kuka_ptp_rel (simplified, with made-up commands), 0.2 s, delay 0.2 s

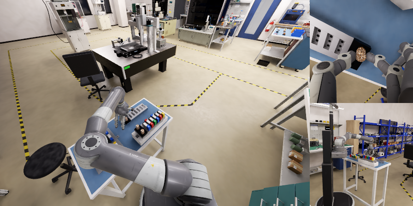R joints -75 76 -79 88 46 96 166, 584 323 79, 0 0 -100, -90 44 0, 20, tips 0 -24 176, 30 95 176, 0 20 178, -30 96 176. Torso joints 796. Base. Camera 20 146 811, 69 -10 -72, -14 -99 0

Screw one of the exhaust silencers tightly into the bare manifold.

PTP_REL {A1 1.10, A2 -3.32, A3 3.97, A4 -0.14, A5 -2.30, A6 -4.18, A7 -20.67}
GRIP(26.9)
SET_thumb({thumb_x 0.0, thumb_y 0.0, thumb_z -0.9})
SET_middle({middle_x 0.0, middle_y 1.0, middle_z 0.1})
